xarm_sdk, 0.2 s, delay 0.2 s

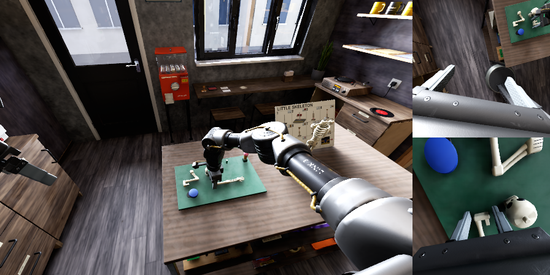R 610 -188 26, 0 0 -100, 100 -1 0, 46. L 457 298 442, 23 -13 -96, -50 -86 0, 110. Base. Camera 133 -22 730, 75 -20 -63, -26 -97 0
right.set_servo_cartesian([609.7, -187.7, 25.6, 180.0, 0.1, 89.5])
right.set_gripper_position(357)
left.set_servo_cartesian([456.5, 298.4, 442.2, 179.9, -15.3, -30.1])
left.set_gripper_position(850)
base.move(0.0, 0.0, 0.0)

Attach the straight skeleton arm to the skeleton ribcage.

right.set_servo_cartesian([609.7, -187.7, 24.2, 179.9, -0.4, 89.5])
right.set_gripper_position(48)
left.set_servo_cartesian([456.5, 298.2, 442.2, 179.9, -15.3, -30.1])
base.move(-0.1, 0.0, 0.0)
